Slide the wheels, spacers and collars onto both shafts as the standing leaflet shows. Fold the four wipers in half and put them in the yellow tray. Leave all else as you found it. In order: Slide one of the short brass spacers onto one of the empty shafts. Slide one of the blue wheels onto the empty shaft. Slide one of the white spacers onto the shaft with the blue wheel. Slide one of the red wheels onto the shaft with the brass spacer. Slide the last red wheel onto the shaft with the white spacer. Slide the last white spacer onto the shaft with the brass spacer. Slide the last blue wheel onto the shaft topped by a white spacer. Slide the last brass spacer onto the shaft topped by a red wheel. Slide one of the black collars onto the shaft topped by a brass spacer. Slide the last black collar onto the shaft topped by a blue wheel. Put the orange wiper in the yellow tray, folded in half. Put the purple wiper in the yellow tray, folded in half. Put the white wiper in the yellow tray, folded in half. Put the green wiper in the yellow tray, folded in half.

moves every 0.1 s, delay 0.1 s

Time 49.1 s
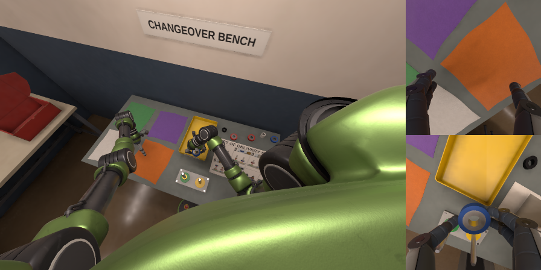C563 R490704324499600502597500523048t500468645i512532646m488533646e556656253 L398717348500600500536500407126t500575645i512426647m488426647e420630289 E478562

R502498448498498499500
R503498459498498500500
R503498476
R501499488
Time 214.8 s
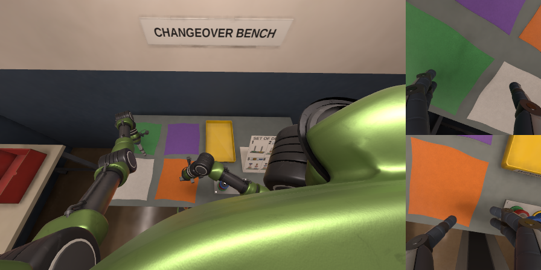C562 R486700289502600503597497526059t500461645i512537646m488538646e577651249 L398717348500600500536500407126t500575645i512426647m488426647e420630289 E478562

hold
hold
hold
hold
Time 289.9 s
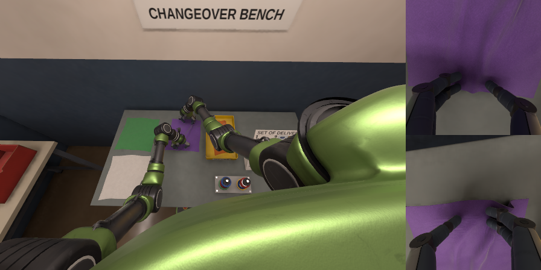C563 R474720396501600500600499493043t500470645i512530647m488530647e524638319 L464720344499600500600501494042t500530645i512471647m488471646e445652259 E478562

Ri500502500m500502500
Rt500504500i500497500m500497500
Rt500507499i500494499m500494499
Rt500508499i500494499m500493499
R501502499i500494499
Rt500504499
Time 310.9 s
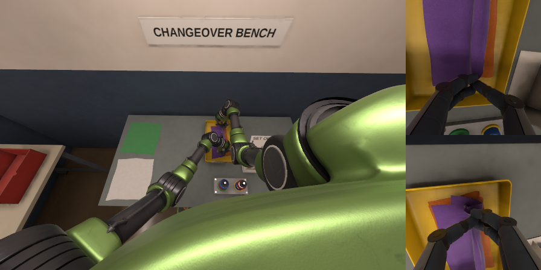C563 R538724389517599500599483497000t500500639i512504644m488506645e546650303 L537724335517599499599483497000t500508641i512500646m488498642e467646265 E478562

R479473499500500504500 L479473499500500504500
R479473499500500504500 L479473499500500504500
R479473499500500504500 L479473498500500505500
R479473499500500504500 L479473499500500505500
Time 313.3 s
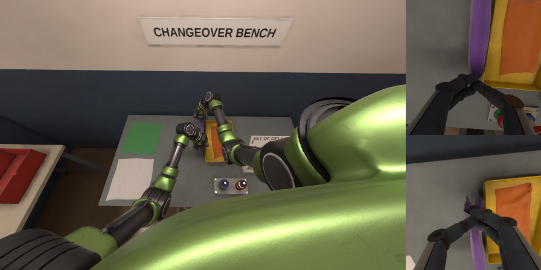C563 R499706390500600500600500497000t500500639i512503644m488506645e537648305 L497706336500600500600500497000t500508641i512500646m488498642e453653254 E478562

R500499499
hold
hold
hold
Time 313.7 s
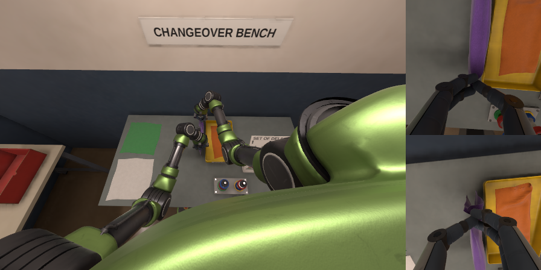C563 R499706390500600500600500497000t500500639i512503644m488506645e537648305 L497706336500600500600500497000t500508641i512500646m488498642e453653254 E478562

hold
hold
hold
hold
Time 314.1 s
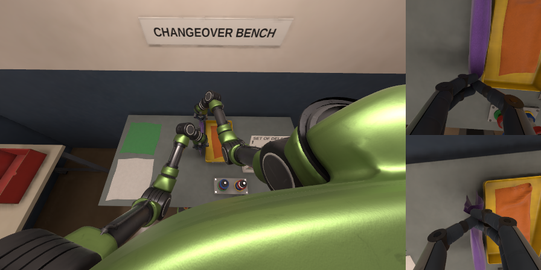C563 R499706390500600500600500497000t500500639i512503644m488506645e537648305 L497706336500600500600500497000t500508641i512500646m488498642e453653254 E478562

hold
R503500499 L503500498
R507500499 L507501498
R513502498 L513502498
R517502498 L517503499
R520504498 L520503499
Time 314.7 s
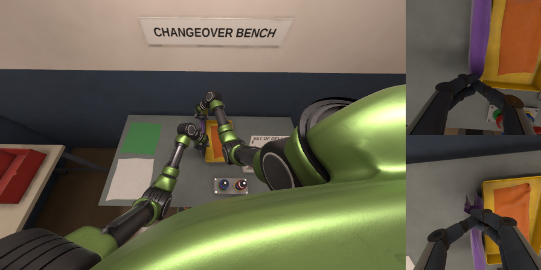C563 R502706390500600500600500497000t500500639i512503644m488506645e538649304 L500706336500600500600500497000t500508641i512500646m488498642e454652255 E478562

R521504499 L521504499
R520505499 L520505498
R520505499500500499500 L520506498
R519506498500500498500 L519507498500500498500
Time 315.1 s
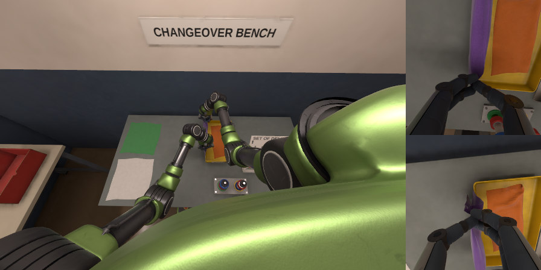C563 R508708390500600501600500497000t500500639i512503644m488506645e540649304 L506708336500600500600500497000t500508641i512500646m488498642e456652256 E478562

R519507498500500497500 L519507498500500497500
R518508498500500496500 L518508498500500496500
R518509499500500495500 L518508499500500495500
R518509499500500495500 L518509499500500495500
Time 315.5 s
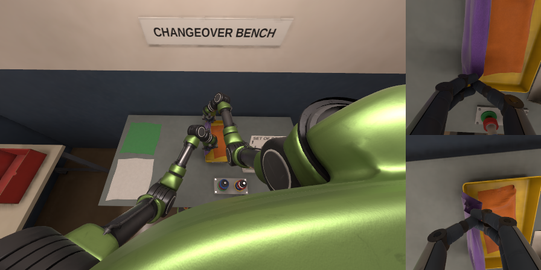C563 R515711390503600500600497497000t500500639i512503644m488506645e542650303 L513711336503600500600497497000t500508641i512500646m488498642e458651258 E478562

R518509499500500495500 L518509498500500496500
R518510498500500496500 L518510498500500496500
R517510498500500496500 L517511498500501496500
R517511498500500496500 L516511499501500496500
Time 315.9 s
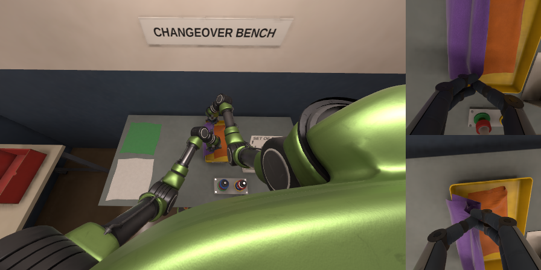C563 R522714389508600500600492497000t500500639i512503644m488506645e543650303 L520714336507600499600493497000t500508641i512500646m488498642e460650260 E478562

R516511499500500496500 L516511498501500496500
R516511499500500497500 L516512498500500496500
R516511499500500497500 L516512498500500496500
R516511499500500496500 L516512498500500496500
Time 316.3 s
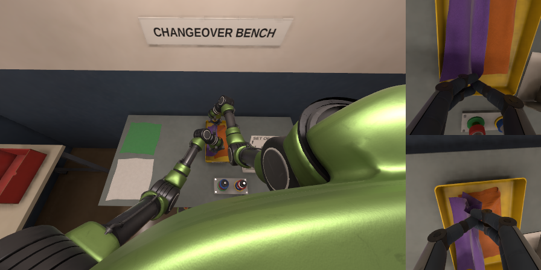C563 R527718389512599499599488497000t500500639i512503644m488506645e544650303 L526719335512599499599488497000t500508641i512500646m488498642e462649261 E478562

R516512498500500496500 L516512498500500496500
R516512498501500496500 L516512498500500496500
R516513498501500496500 L516512498500500496500
R516512498501500496500 L516512498501500496500
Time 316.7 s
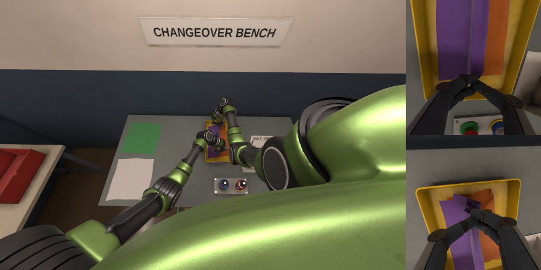C563 R533723389516599499599484497000t500500639i512504644m488506645e545650303 L531723335516599499599484497000t500508641i512500646m488498642e464647264 E478562

R516512499500500496500 L516512499501500496500
R516512499500500496500 L516512498500500496500
R516511499500500496500 L516511499500500496500
R516511499500500496500 L516511498500500496500
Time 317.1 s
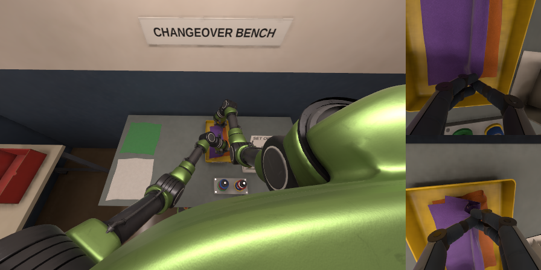C563 R539727389521598499598479497000t500500639i512504644m488506645e546649304 L537727335521598499598479497000t500508641i512500646m488498642e468645267 E478562

R517510499500500496500 L516511498500500496500
R515509498500500496500 L515510498500500496500
R513507498500500496500 L513508499500500496500
R510505499 L510506498
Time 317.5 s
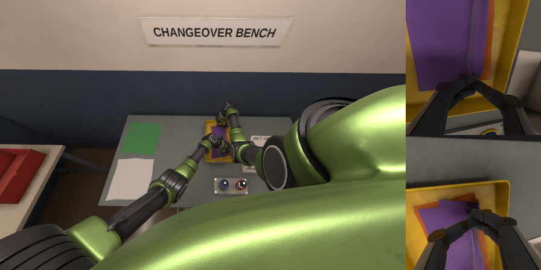C563 R544731389525597499597475497000t500500639i512504644m488506645e547649305 L543731335525597499597475497000t500508641i512500646m488498642e471641271 E478562

R507503499501500498500 L507503498501500498500
R504502499
hold
L500499498500500499500
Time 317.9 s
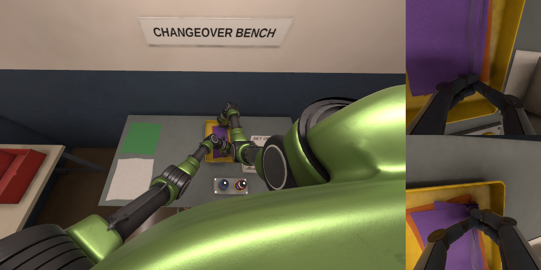C563 R547733389527596499596473497000t500500639i512504644m488506645e547649305 L545733335527596499596473497000t500508641i512500646m488498642e473640272 E478562

hold
hold
hold
R499498499
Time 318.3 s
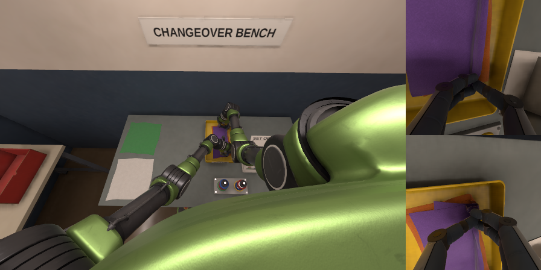C563 R547733389527596500596473497000t500500639i512504644m488506645e547649305 L545733335528596499596472497000t500508641i512500646m488498642e473640273 E478562

R499493499e500494503 L499494499e501493503
R499486498e500486503 L499487499e501486503
R500480499e500480503 L499480498e501479503
R500481498e500479503 L500480498e502478503
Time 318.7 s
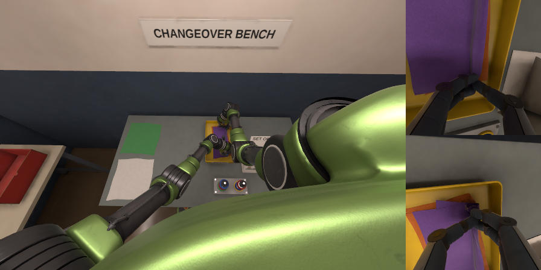C563 R547732389527596500596473497000t500500639i512504644m488506645e547649305 L545733335528596499596472497000t500508641i512500646m488498642e473640273 E478562

R500487498e500485504 L500486498e502485502
hold
hold
hold
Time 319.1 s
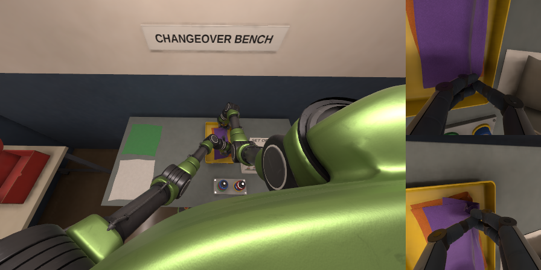C563 R547733389527596499596473497000t500500639i512504644m488506645e547649305 L545733335528596499596472497000t500508641i512500646m488498642e473640273 E478562

hold
R499498499 L499499498
hold
L499498498
R498495499500500499500 L498495498
R497491499 L496491498500500499500
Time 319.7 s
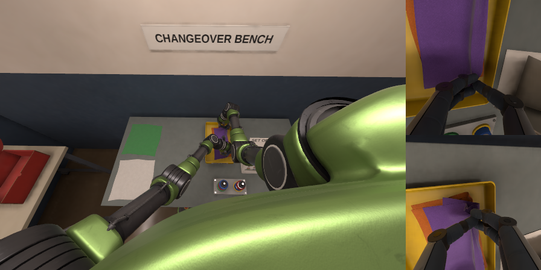C563 R547733389527596500596473497000t500500639i512504644m488506645e547649305 L545733335528596499596472497000t500508641i512500646m488498642e473640273 E478562

R495485499500500498500 L495485498
R495480498500500498500 L494481498500500498500
R495477498500500497500 L494478498500500497500
R496476498500500496500 L495477498500500496500
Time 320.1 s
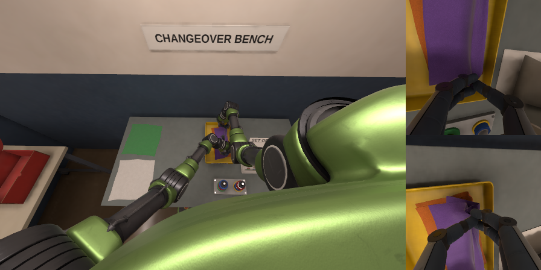C563 R546728389529596500596471497000t500500639i512504644m488506645e546650303 L544728335529596499596471497000t500508641i512500646m488498642e469644268 E478562

R497476499500500496500 L497476499500500496500
R499476499500500496500 L499476499500500496500
R500476499500500496500 L500476499500500496500
R501476499500500495500 L501477498500500495500
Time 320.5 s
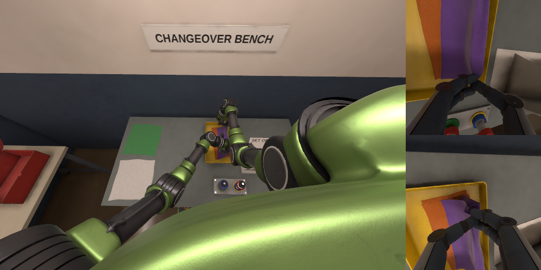C563 R545720389533594500594467497000t500500639i512504644m488506645e545650302 L543720335533594499594467497000t500508641i512500646m488498642e466646265 E478562

R502476499499500495500 L502476499500500495500
R503477499499500494500 L503477498500500494500
R505480499500500494500 L505480498500501495500
R506484499500501495500 L507484499500500495500
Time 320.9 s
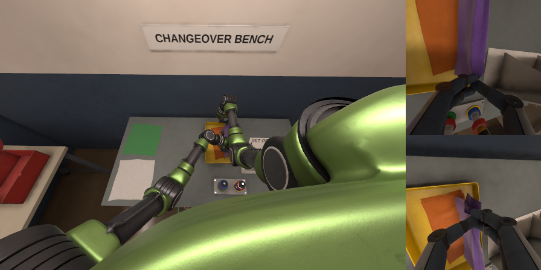C563 R546712389539592499592461497000t500500639i512504644m488506645e544650302 L544713335539592499592461497000t500508641i512500646m488498642e464648263 E478562

R507491498500500496500 L507491499500500496500
R506496499500500497500 L506496499500500496500
R504499499 L504499498
hold
